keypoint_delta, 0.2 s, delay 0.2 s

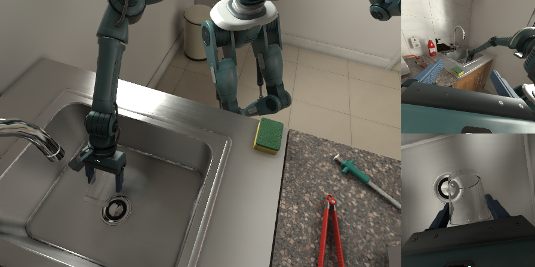R -239 680 255, -12 91 -40, -96 -1 27, 77. L 534 274 568, -91 7 -40, -39 14 91, 110. Camera 1367, 6 84 55, 100 -7 0

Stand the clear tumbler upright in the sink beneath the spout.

R497472488496499502505499499 L500500500
